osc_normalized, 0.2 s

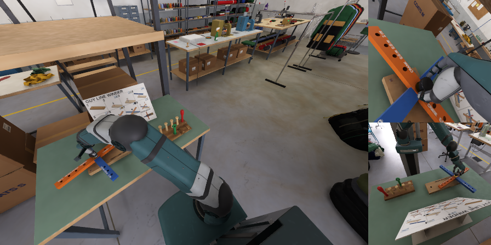R 566 471 107, 0 0 -100, 75 66 0, 25, tips 14 18 125, 17 72 125, 7 45 69. Base. Head -25 47. Camera 12 139 753, 62 -30 -73, -43 -90 0

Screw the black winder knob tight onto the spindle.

[0.000, 0.000, 0.000, 0.000, 0.000, 0.000, 0.66, -0.072, 0.041, 0.000, 0.074, -0.037, 0.001, 0.000, 0.000, 0.000, 0.000, 0.000, 0.000, 0.000, 0.000]
